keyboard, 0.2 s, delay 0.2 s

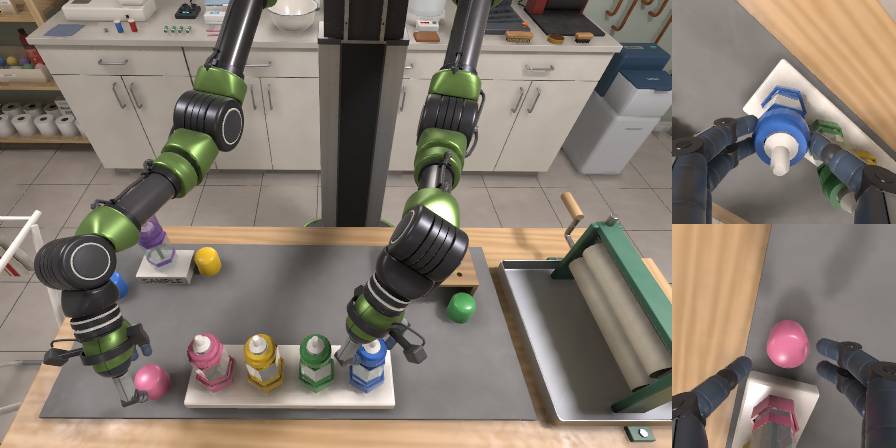R -319 647 232, 0 100 0, -36 0 93, 59, tips 0 -38 145, 12 38 146, -12 38 146. L 65 588 252, 1 100 1, -81 2 -58, 43, tips 0 29 144, 12 -31 146, -12 -31 146. Base. Camera 734, 1 75 66, 100 -2 0

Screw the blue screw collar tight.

L> r1 s1 e13 x14 thumb 0 1 1 index 0 -2 1 middle 0 -1 1
